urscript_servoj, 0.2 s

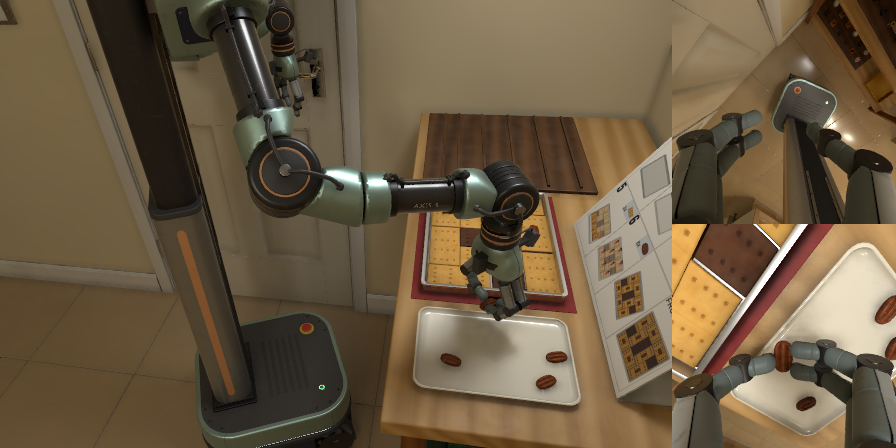R joints -1 44 82 45 -83 66, 406 -515 44, 1 -1 -100, 32 -95 1, 12, tips 0 -16 129, 12 14 130, -12 13 131. L joints -41 4 141 3 -100 113, 199 244 97, 0 0 -100, 34 -94 0, 45, tips 0 32 145, 12 -30 146, -12 -30 146. Torso joints 916. Base. Camera 50 -1064 728, 15 77 -62, 97 -23 -6
servoj([-0.0172, 0.7766, 1.4376, 0.7768, -1.4515, 1.1496]) # right
rq_move(230) # right
set_thumb([0.000, -0.016, 0.129]) # right
set_index([0.012, 0.014, 0.130]) # right
set_middle([-0.012, 0.013, 0.131]) # right
servoj([-0.7168, 0.0691, 2.4684, 0.0499, -1.7471, 1.9752]) # left
rq_move(163) # left
set_thumb([0.000, 0.032, 0.145]) # left
set_index([0.012, -0.030, 0.146]) # left
set_middle([-0.012, -0.030, 0.146]) # left
set_torso([0.916])
set_base([0.000, 0.000, 0.0000])

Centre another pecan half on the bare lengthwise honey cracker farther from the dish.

servoj([-0.0270, 0.7056, 1.5300, 0.7103, -1.5100, 1.0590]) # right
rq_move(238) # right
set_thumb([0.000, -0.014, 0.128]) # right
set_index([0.012, 0.012, 0.130]) # right
set_middle([-0.012, 0.011, 0.130]) # right
rq_move(162) # left
set_index([0.012, -0.031, 0.146]) # left
set_middle([-0.012, -0.031, 0.146]) # left
set_base([0.000, 0.000, 0.0002])
